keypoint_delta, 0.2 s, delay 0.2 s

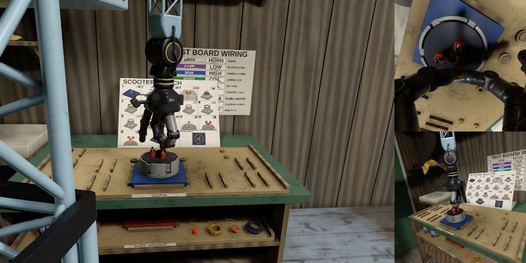R -94 294 856, 0 100 0, -53 0 85, 13, tips 0 -21 158, 30 95 176, 0 16 160, -30 96 176. Camera 405, 1 28 96, 100 -4 0

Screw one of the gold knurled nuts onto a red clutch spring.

R500501500475499510527499490t500505497i500499500m500493497r500500500
